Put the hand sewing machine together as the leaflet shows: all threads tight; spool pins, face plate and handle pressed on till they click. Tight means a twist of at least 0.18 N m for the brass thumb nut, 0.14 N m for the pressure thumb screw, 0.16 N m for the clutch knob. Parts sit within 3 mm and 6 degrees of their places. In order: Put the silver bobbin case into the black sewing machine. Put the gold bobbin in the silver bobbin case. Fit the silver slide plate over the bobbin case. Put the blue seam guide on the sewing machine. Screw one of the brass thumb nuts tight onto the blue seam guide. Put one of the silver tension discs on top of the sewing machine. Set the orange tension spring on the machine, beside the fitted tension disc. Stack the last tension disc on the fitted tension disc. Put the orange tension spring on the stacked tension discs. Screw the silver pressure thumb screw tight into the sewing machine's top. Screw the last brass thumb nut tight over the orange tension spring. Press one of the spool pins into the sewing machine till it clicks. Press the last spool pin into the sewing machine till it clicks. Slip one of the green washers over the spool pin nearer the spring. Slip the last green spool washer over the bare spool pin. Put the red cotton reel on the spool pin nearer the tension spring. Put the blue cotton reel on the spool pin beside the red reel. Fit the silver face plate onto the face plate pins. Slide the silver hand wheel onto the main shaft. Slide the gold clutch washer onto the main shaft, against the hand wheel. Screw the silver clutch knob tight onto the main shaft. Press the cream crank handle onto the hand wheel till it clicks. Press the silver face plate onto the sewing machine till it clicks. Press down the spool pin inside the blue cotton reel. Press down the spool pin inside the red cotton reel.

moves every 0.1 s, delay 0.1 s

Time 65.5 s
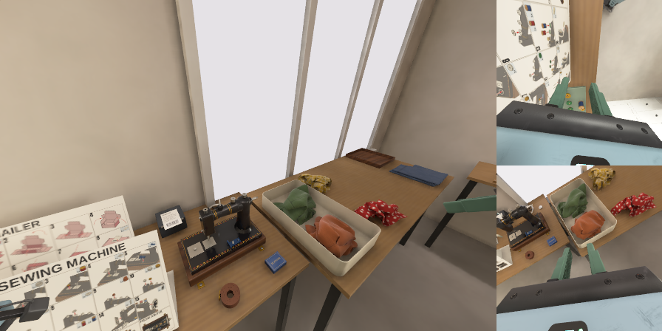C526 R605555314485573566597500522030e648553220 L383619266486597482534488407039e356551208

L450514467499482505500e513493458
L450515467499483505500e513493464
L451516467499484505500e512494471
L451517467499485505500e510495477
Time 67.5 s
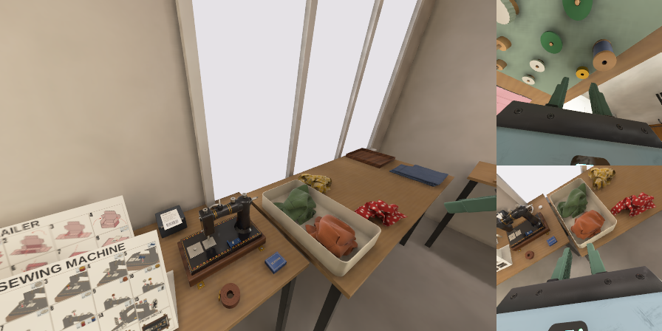C526 R605555313485573566597500522030e648553219 L316655220482593467587500451039e362554191

L502513499
L501510500
L501507500
L500504500
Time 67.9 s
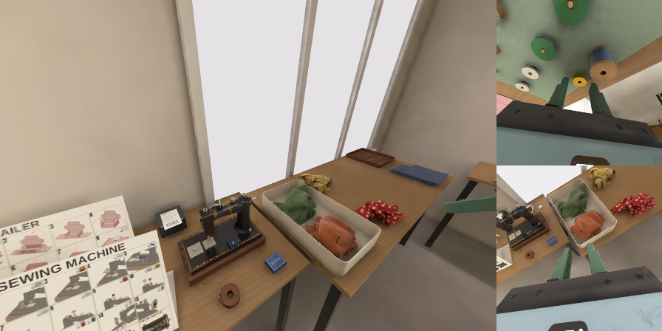C526 R605555313485573566597500522030e648553219 L317660220482593467587500451039e361556193

hold
hold
L500500500500500500477
hold
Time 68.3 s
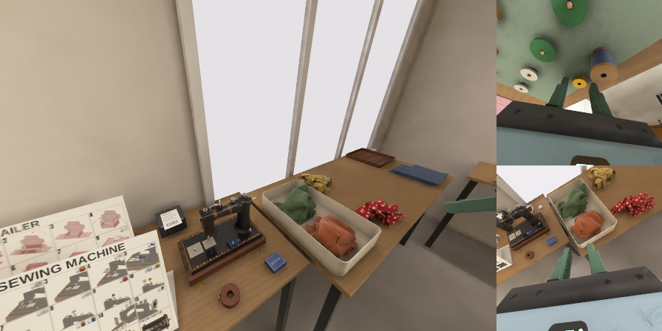C526 R605555313485573566597500522030e648553219 L317660220482593467587500451031e361556193

hold
hold
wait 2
L500490500500500500490
L501479501e505493488
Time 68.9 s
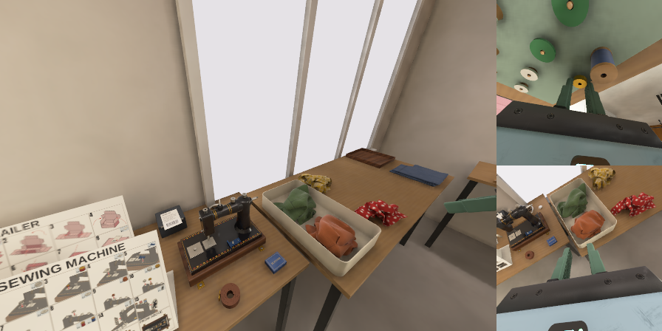C526 R605555313485573566597500522030e648553219 L317660220482593467587500451024e361555193

L505469503500502499500e508490483
L509462507500504499500e509486482
L519460514500504499500e508485485
L529462522500504499500e507486489
